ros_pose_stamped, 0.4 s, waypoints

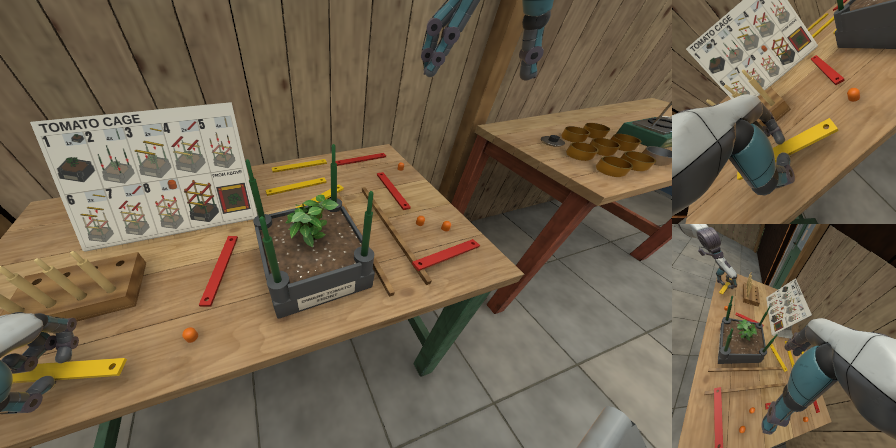R 523 -482 394, 0 -1 -100, 71 71 0, 119, tips 21 -14 152, 30 130 154, 6 130 154. L 604 250 42, 3 -2 -100, -90 44 -3, 8, tips 24 -37 133, 27 -75 135, 9 -54 81. Base. Head -32 43. Camera 248 -44 493, 62 -39 -68, -53 -85 0
right_pose: {position: {x: 0.5230, y: -0.4818, z: 0.3935}, orientation: {x: 0.381, y: 0.924, z: -0.003, w: 0.001}}
right_gripper: {position: 0.1190}
right_thumb: {thumb_x: 0.0214, thumb_y: -0.0135, thumb_z: 0.1519}
right_index: {index_x: 0.0299, index_y: 0.1296, index_z: 0.1536}
right_middle: {middle_x: 0.0058, middle_y: 0.1303, middle_z: 0.1545}
left_pose: {position: {x: 0.6035, y: 0.2497, z: 0.0417}, orientation: {x: -0.529, y: 0.848, z: -0.015, w: 0.008}}
left_gripper: {position: 0.0076}
left_thumb: {thumb_x: 0.0240, thumb_y: -0.0365, thumb_z: 0.1333}
left_index: {index_x: 0.0270, index_y: -0.0751, index_z: 0.1353}
left_middle: {middle_x: 0.0086, middle_y: -0.0539, middle_z: 0.0809}
base: {forward: 0.0000, left: 0.0000, turn_left: 0.000}
head: {pan: -0.563, tilt: 0.754}

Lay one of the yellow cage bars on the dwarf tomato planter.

right_pose: {position: {x: 0.5232, y: -0.4816, z: 0.3937}, orientation: {x: 0.381, y: 0.924, z: -0.003, w: 0.001}}
right_thumb: {thumb_x: 0.0213, thumb_y: -0.0134, thumb_z: 0.1520}
right_index: {index_x: 0.0300, index_y: 0.1295, index_z: 0.1536}
right_middle: {middle_x: 0.0057, middle_y: 0.1302, middle_z: 0.1545}
left_pose: {position: {x: 0.6048, y: 0.2442, z: 0.0473}, orientation: {x: -0.529, y: 0.848, z: -0.015, w: 0.008}}
left_gripper: {position: 0.0000}
left_thumb: {thumb_x: 0.0251, thumb_y: -0.0473, thumb_z: 0.1292}
left_index: {index_x: 0.0286, index_y: -0.0654, index_z: 0.1306}
left_middle: {middle_x: 0.0086, middle_y: -0.0549, middle_z: 0.0789}
head: {pan: -0.561, tilt: 0.753}
